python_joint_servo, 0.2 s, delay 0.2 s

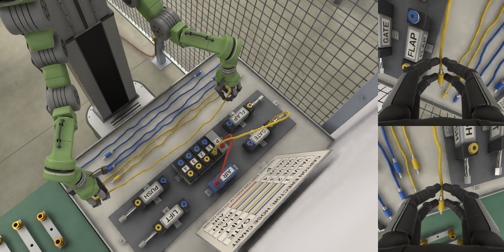R joints 27 3 42 73 63 -137 39, 532 -375 92, 24 9 -97, 96 -19 22, 1, tips 18 -7 148, 18 10 148, -18 13 147, -18 -12 146. L joints 8 -9 58 65 50 -130 58, 544 250 87, 19 -2 -98, -94 -31 -17, 2, tips 19 8 148, 18 -10 147, -18 -12 146, -18 13 146. Torso joints 753. Base. Camera 881 -294 1159, -29 28 -91, 67 74 1
right.servo_j([0.473, 0.052, 0.725, 1.274, 1.105, -2.391, 0.686])
right.gripper.move(0.001)
right.move_thumb(0.018, -0.007, 0.148)
right.move_index(0.018, 0.010, 0.148)
right.move_middle(-0.018, 0.013, 0.147)
right.move_ring(-0.018, -0.012, 0.146)
left.servo_j([0.140, -0.152, 1.018, 1.129, 0.874, -2.276, 1.011])
left.gripper.move(0.002)
left.move_thumb(0.019, 0.008, 0.148)
left.move_index(0.018, -0.010, 0.147)
left.move_middle(-0.018, -0.012, 0.146)
left.move_ring(-0.018, 0.013, 0.146)
torso.move(0.753)
base.move(0.000, 0.000, 0.000)

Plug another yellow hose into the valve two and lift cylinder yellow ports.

right.servo_j([0.546, -0.021, 0.763, 1.370, 1.176, -2.221, 0.768])
right.gripper.move(0.000)
right.move_thumb(0.018, 0.008, 0.141)
right.move_index(0.018, -0.011, 0.138)
right.move_middle(-0.018, -0.006, 0.139)
right.move_ring(-0.018, 0.006, 0.139)
left.servo_j([0.134, -0.244, 1.044, 1.272, 0.790, -2.105, 1.147])
left.gripper.move(0.000)
left.move_thumb(0.019, -0.007, 0.141)
left.move_index(0.018, 0.010, 0.138)
left.move_middle(-0.018, 0.005, 0.139)
left.move_ring(-0.018, -0.004, 0.138)
